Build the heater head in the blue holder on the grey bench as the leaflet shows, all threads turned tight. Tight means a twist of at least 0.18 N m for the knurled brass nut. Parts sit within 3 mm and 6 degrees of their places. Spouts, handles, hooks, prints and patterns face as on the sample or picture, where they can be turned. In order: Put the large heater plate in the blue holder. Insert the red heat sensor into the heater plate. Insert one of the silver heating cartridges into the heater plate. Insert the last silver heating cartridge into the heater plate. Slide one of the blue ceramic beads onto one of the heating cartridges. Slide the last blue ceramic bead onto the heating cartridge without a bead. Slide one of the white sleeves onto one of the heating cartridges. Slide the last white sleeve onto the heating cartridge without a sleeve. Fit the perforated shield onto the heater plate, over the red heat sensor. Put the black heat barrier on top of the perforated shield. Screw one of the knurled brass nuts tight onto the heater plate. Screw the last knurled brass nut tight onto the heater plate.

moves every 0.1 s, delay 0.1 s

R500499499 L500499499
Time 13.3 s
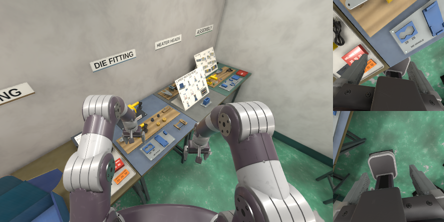C543 R537673340499600500600501498094e542558300 L452681370500600500600500498094e453571324

R503498500500501500500
R508496501500503500500
R517491502501506500500
R526487504501509500500
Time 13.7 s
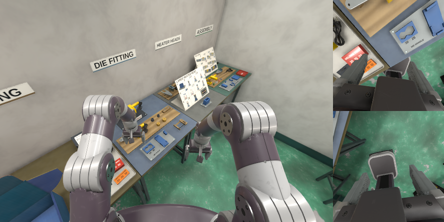C543 R541671340499600500600501493094e544557299 L452681370500600500600500498094e453571324

R534484506501511499500
R540481507502514499500
R542480508502515499500
R543480508501515499500
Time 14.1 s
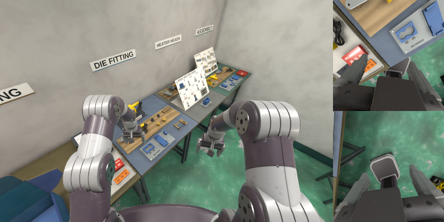C543 R558663344500600503596501473094e552554296 L452681370500600500600500498094e452571324

R544479508501515499500
R543479508501515499500
R543479508501515499500
R543480508501515499500
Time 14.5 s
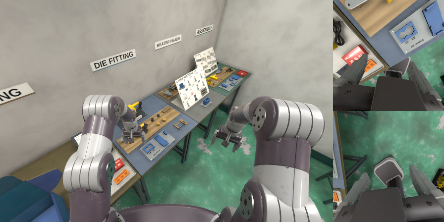C543 R577654348500600504588502452094e559552294 L452681370500600500600500498094e452571324

R540481507501514498500
R536482507501513498500
R527486505501510499500
R518491503501506499500
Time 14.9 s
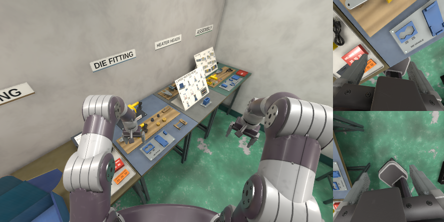C543 R592647351502600505577502436094e565553295 L452681370500600500600500498094e452571324

R510495501501503499500
hold
hold
R499499499
hold
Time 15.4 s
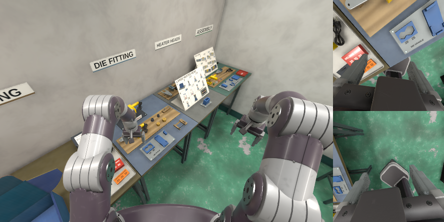C543 R595646352503600506575502434094e566553295 L452681370500600500600500498094e452571324

hold
R499498498
hold
hold
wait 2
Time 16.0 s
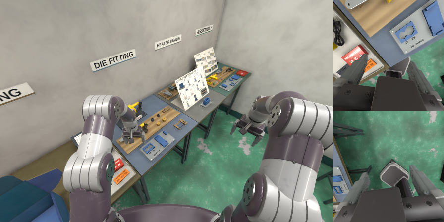C543 R595646351503600506575502434094e565553295 L452681370500600500600500498094e452571324

B501498502
B502494505
B503490508
B503486511
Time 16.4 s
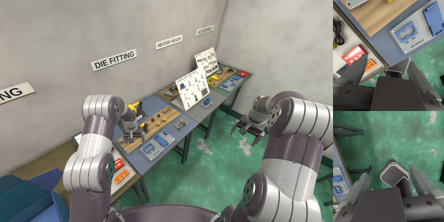C543 R595646351503600506575502434094e566553294 L453681370500600500600500498094e453571324

B505482515
B506478518
B507474521
B508471523
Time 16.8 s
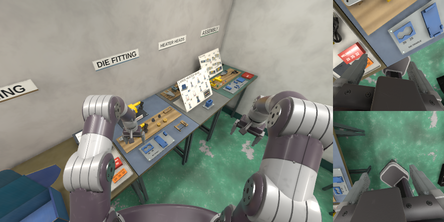C543 R595646351503600506575502434094e566553295 L452681370500600500600500498094e453571324

B510468526
B511464530
B511461532
B513457535
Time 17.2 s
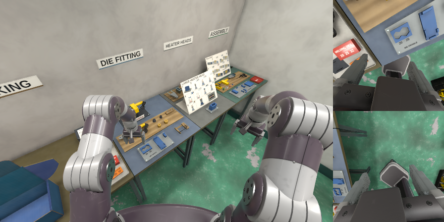C543 R595646351503600506575502434094e566553295 L453681370500600500600500498094e453571324

B514454538
B514452540
B515449542
B517445545
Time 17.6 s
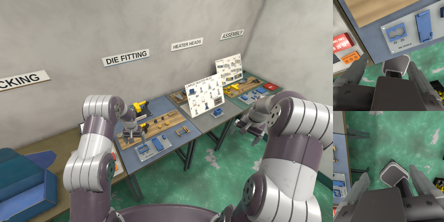C543 R595646352503600506575502434094e566553295 L452681371500600500600500498094e453571325

B518443547
B518442548
B519439550
B519438551
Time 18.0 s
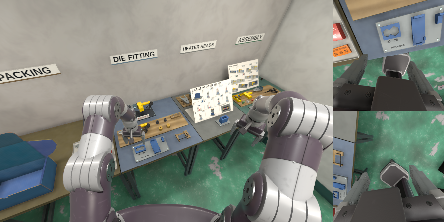C543 R595646352503600506575502434094e565553295 L452681371500600500600500498094e452571325

B520436553
B521435554
B522433556
B522433555
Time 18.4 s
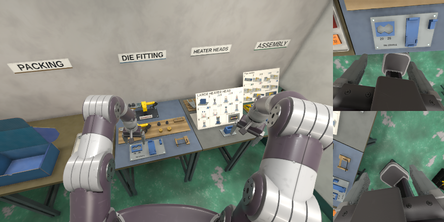C543 R595646352503600506575502434094e563553293 L452681371500600500600500498094e451571325

B523430557
B522430558
B522430558
B523430558
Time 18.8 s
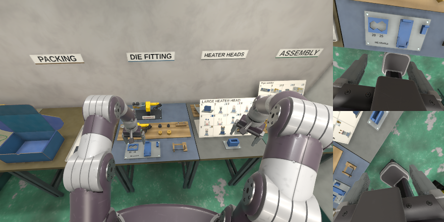C543 R595646352503600506576502434094e565553295 L452681371500600500600500498094e452571325

B523429559
B522430558
B522431557
B523430558
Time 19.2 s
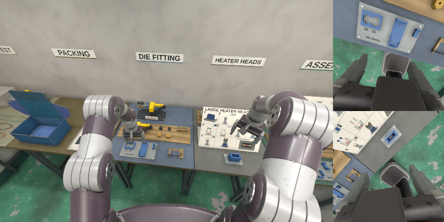C543 R595646352503600506576502434094e565553295 L452681371500600500600500498094e452571325

B522432557
B522432556
B521434554
B520435553
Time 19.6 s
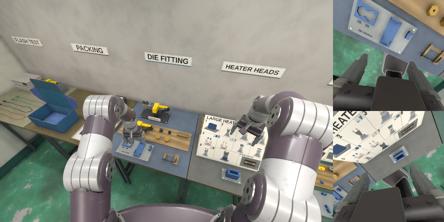C543 R594646352503600506575502434094e565553295 L452681371500600500600500498094e452571325

B520436553
B519440550
B519441549
B518444547
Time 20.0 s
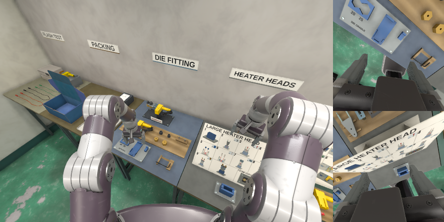C543 R594646352503600506575502434094e563553293 L452680371500600500600500498094e450571325

B517445545
B515448542
B515451541
B514454539
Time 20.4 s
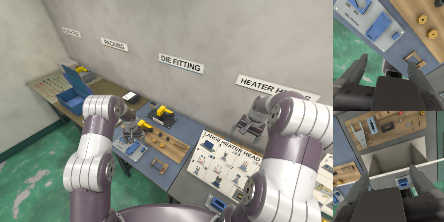C543 R594646351503600506576502434094e565553295 L452680370500600500600500498094e452571324

B513457535
B512460532
B511463530
B509467527
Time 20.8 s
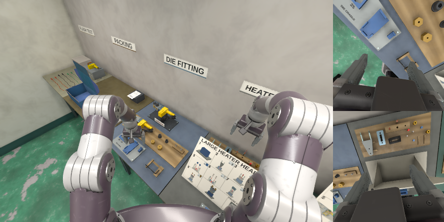C543 R594646351503600506575502434094e565553294 L452681370500600500600500498094e452571324

B509470525
B508475521
B506478518
B505481515
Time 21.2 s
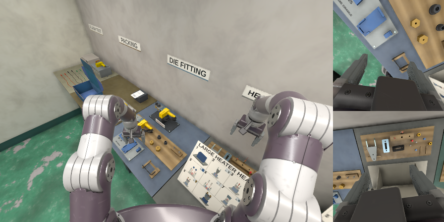C543 R594646351503600506575502434094e565553294 L452681370500600500600500498094e452571324

B504485512
B503490509
B502494506
hold
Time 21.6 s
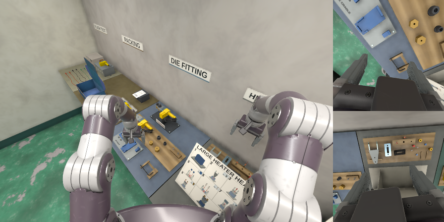C543 R594646351503600506575502434094e565553294 L452680370500600500600500498094e452571324

hold
hold
hold
hold
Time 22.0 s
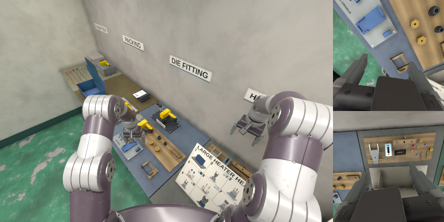C543 R595646351503600506575502434094e566553295 L452681370500600500600500498094e453571324

R499506501
R496514504499501501500
R493525508497502502500
R491536512497502503500
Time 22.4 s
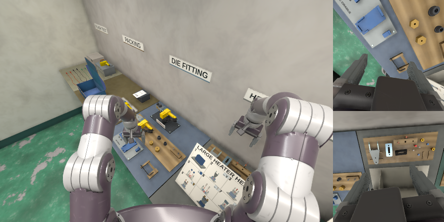C543 R593653354501600504574501433094e567556300 L452681370500600500600500498094e452571325

R490544514497502503500
R490547515497502503500
R489549516497503503500
R489549516497503503500
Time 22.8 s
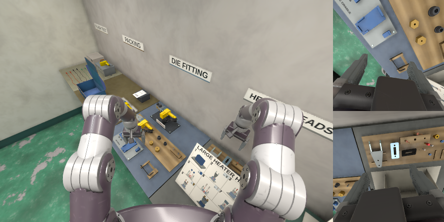C543 R589674360496600497572501430094e570571313 L452681370500600500600500498094e452571324

R488549515497502503500
R488549515497503504500
R490544515497503503500
R491541513497502503500
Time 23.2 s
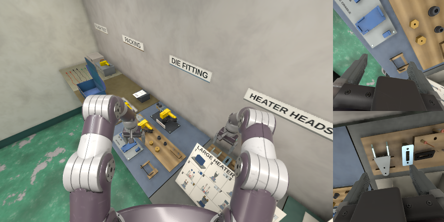C543 R584695367491599491569500427094e572591324 L452681370500600500600500498094e452571324

R493529510499502502500
R495517506500501501500
R498507502
hold
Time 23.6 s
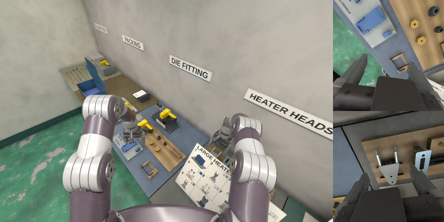C544 R582705370489599489568500426094e572600328 L452681370500600500600500498094e452570324

hold
hold
R499504500500500500496
R499509499500500500488
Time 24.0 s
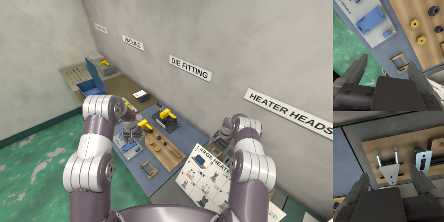C543 R582705371489599489568500426090e572601328 L452681370500600500600500498094e452571324

R500515498
R500519499
R500519499
R500516499501500500496
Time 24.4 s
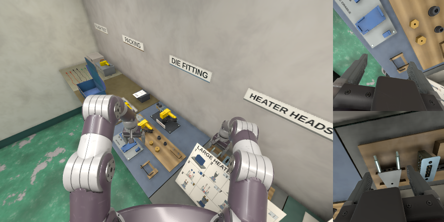C543 R582713370488599489568500426082e572608329 L452681370500600500600500498094e452571324

R500512499
R499508499
R499504499
hold
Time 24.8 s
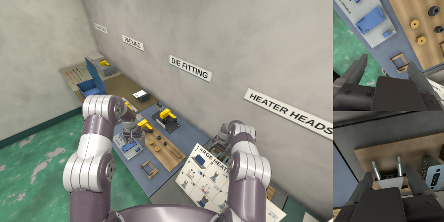C543 R582718370488599490568500426078e572612329 L452681370500600500600500498094e452571324

hold
R500499499500500500460
R500499499500500500460
R500499499500500500460
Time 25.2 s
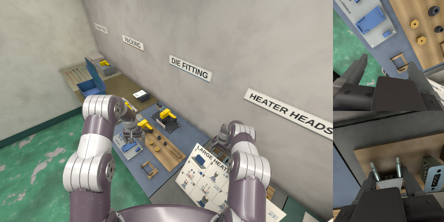C543 R582718370488599490568500426060e572612329 L452681370500600500600500498094e452571324

R499498499500500500490
R499498499500500500490
R500499499500500500490
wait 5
R499493499
R499486498
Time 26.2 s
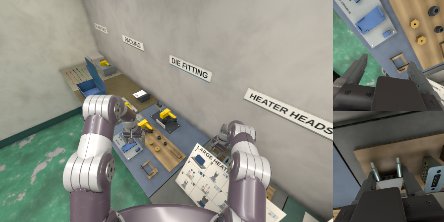C544 R582717370488599490568500426060e572611329 L452681370500600500600500498094e452571324

R499476499500500499500
R499468499501500498500
R499459498502500498500
R499453497503500497500
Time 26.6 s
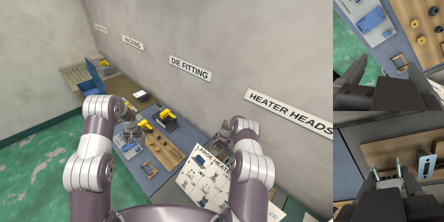C544 R582704370491599492568500426060e571598327 L452681370500600500600500498094e452571324

R500450497503501496500
R499449496503501496500
R499448496503500496500
R499449496503500497500
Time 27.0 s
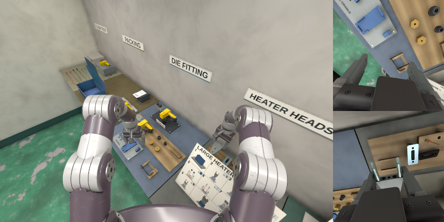C543 R582682369497600498567500426060e567579320 L452681370500600500600500498094e452571324

R500450497503500496500
R500449497503500496500
R499449496504500496500
R499450496505500496500
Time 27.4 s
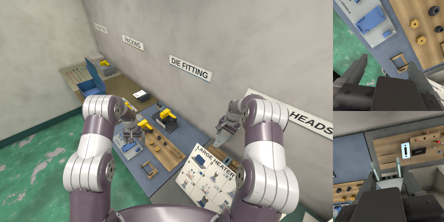C543 R582661368504600504567501426060e563564310 L452681370500600500600500498094e452571324

R499454497504500496500
R499460497502500497500
R500471497
R500481498499501499500
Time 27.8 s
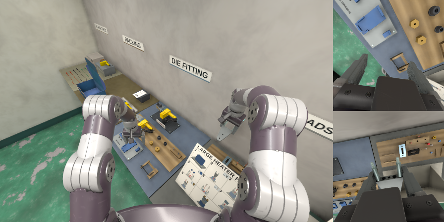C543 R582644367508599508568501426060e560556302 L452681370500600500600500498094e453571324

R500490499
hold
hold
hold
B497504495
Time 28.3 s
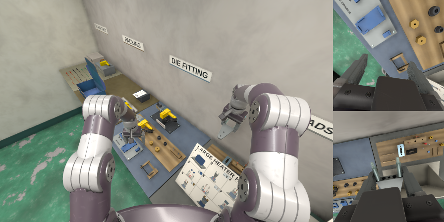C543 R582642367509599507567500426060e559555302 L452681370500600500600500498094e452571324

B491510485
B485517474
B480525465
B475532456
